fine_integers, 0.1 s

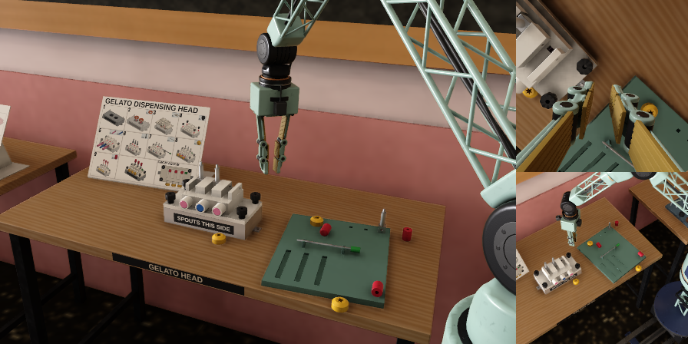R 653 -583 196, 1 0 -100, -78 -63 -1, 25. Base. Camera 206 712 765, 32 -86 -40, -93 -36 2
65330,-58276,19584,-28297,13475,-172,2451,0,0,0

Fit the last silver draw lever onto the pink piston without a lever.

59365,-59148,19144,-27854,14497,44,2462,4,-7,2
